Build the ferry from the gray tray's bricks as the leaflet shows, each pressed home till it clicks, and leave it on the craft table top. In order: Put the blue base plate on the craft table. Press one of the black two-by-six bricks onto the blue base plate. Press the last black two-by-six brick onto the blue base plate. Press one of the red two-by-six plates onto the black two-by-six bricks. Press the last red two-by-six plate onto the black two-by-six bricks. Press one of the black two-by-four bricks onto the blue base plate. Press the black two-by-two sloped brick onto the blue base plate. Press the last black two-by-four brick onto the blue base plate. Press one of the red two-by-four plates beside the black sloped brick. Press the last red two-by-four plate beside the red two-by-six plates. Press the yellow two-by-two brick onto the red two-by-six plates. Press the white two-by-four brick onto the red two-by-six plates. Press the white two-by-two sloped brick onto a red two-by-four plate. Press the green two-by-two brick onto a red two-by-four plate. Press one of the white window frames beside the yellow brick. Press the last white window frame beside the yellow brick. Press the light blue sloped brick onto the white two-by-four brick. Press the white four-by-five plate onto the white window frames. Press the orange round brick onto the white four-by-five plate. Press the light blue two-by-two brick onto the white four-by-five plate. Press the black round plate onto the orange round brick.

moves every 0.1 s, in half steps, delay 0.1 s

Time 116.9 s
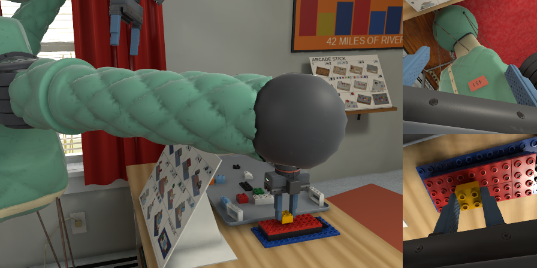C515 R556617476500600500596500527031e526523356 L450505501491597475479474406110e382423609

R499500496
R499502496
R499508496
R501512497
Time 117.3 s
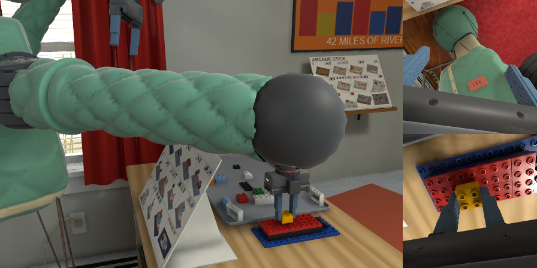C515 R557618475500600500596500526031e526523355 L450505501491597476479474406110e382423609

R501512497
R499510496
R499510496
R499512496
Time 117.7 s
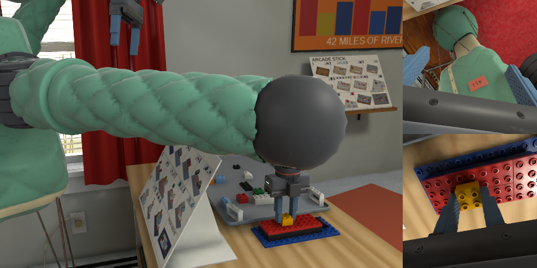C515 R557619475500600500596500526031e527523356 L450505501491597476479474406110e382423609

R499516496
R499520496
hold
hold
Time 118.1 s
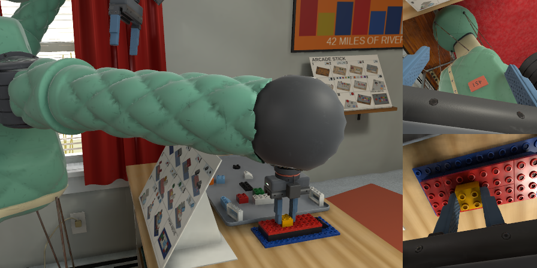C515 R557620475500600500596500526031e527524356 L450505501491597476479474406110e382423609

R499508496
R499502496e521494536 Le500526529
R498500497
hold
hold
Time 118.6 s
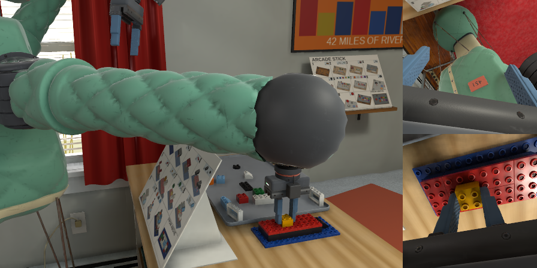C515 R557620475500600500596500526031e527523356 L450505501491597476479474406110e382423609

hold
R501500497
hold
R501502497500500500510
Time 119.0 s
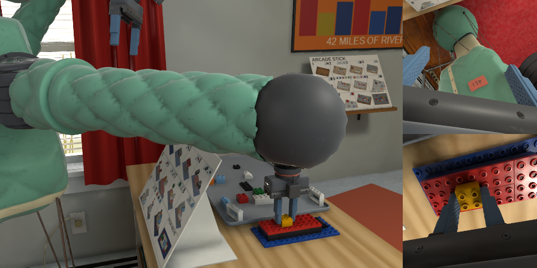C515 R556620475500600500596500526031e527523356 L450505501491597476479474406110e382423609

R501502497500500500509
hold
hold
R498498497
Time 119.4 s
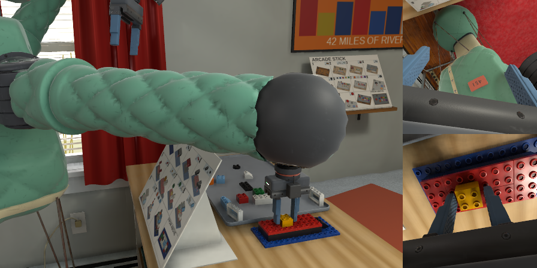C515 R557620475500600500596500526040e527523356 L450505501491597476479474406110e382423609

R498492497
R501482497
R501474497
R497474507500500500528
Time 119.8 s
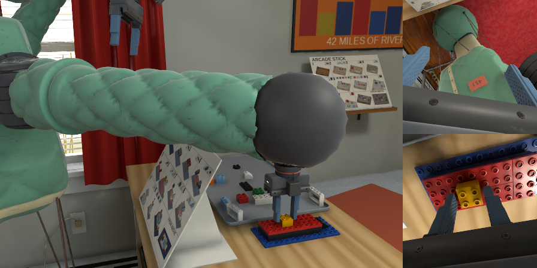C515 R557617475500600500596500526040e526522355 L450505501491597476479474406110e382423609

R493480526500502500500
R491488559500504500500
R487496590500506500500e562492617
R484502611500508500500e569488641
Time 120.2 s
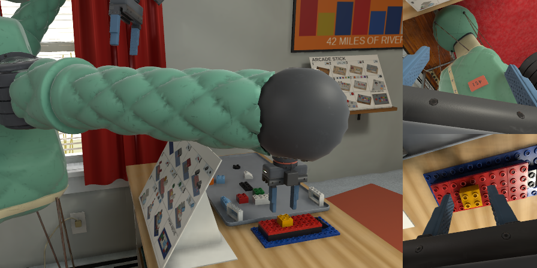C515 R556613482500600500597500525061e529521360 L450505501491597476479474406110e382423609

R483504614500508500500
R481510617502508499500
R482522612502508499500
R484530596502506499500e539514637
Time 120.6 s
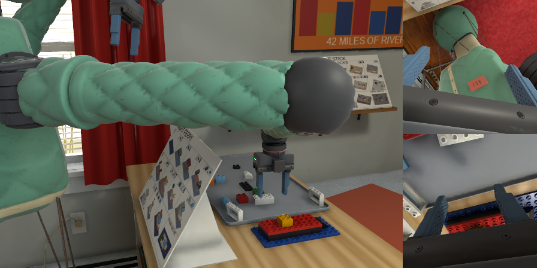C515 R552614510500600499598500518068e542521389 L450505501491597476479474406110e382423609

R488536570502504499500e528516616 Le501530531
R493530540
R495518515
hold
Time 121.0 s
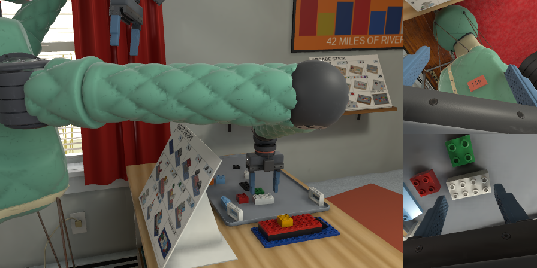C515 R550621523500600500599500516068e545522401 L450505501491597476479474406110e382423609

hold
hold
R501512497
R501520497
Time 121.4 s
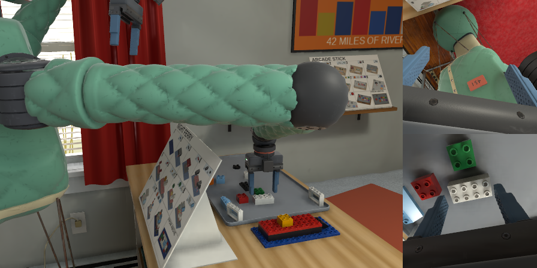C515 R550621523500600500599500516068e545523401 L450505501491597476479474406110e382423609

R501518497
R501510497500500500460
R499506496500500500460
R499504496500500500460
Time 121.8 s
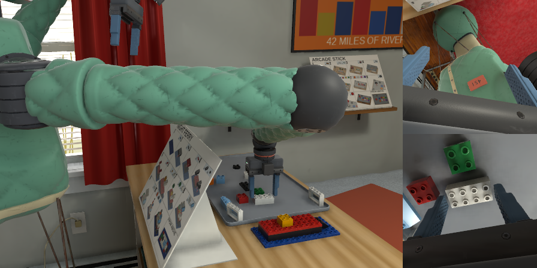C515 R550624524500600500599500516064e545524401 L450505501491597476479474406110e382423609

R499502496500500500460
R499500498500500500490
R499492498500500500490
R501482497500500500490
